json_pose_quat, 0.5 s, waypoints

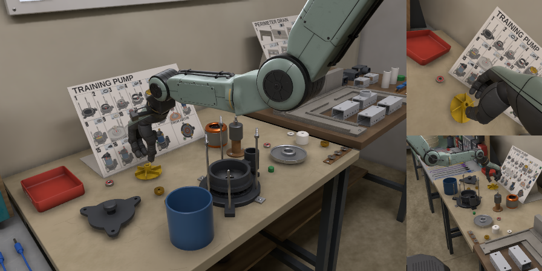R 709 185 71, 0 0 -100, 99 14 0, 32, tips 19 31 148, 31 82 150, 8 82 150, -14 48 80. Base. Camera -148 509 516, 78 -48 -40, -55 -83 -6
{"arm": {"position": [0.709, 0.185, 0.071], "rotation": [0.000, -0.657, -0.754, 0.002], "gripper": 0.032, "thumb": [0.019, 0.031, 0.148], "index": [0.031, 0.082, 0.150], "middle": [0.008, 0.082, 0.150], "ring": [-0.014, 0.048, 0.080]}, "base": [0.000, 0.000, 0.000]}

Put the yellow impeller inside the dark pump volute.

{"arm": {"position": [0.709, 0.185, 0.038], "rotation": [0.003, -0.657, -0.754, -0.001], "thumb": [0.019, 0.030, 0.148], "middle": [0.008, 0.081, 0.149], "ring": [-0.013, 0.048, 0.080]}}
